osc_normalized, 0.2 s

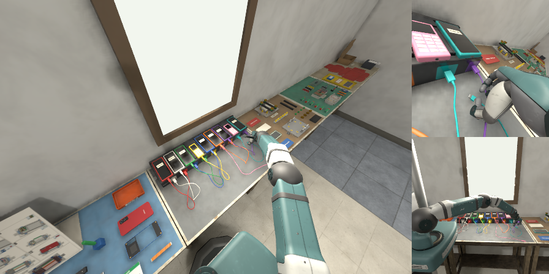R 633 533 20, -8 17 -98, 89 46 0, 8, tips 17 30 106, 18 63 108, 6 43 74. Base. Head 52 50. Camera -12 234 825, 40 51 -77, 79 -62 0

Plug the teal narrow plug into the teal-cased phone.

[0.002, -0.001, -0.014, 0.000, 0.000, 0.000, 0.83, 0.000, 0.000, 0.000, 0.000, 0.000, 0.000, 0.000, 0.000, 0.000, 0.000, 0.000, 0.000, 0.000, 0.000]
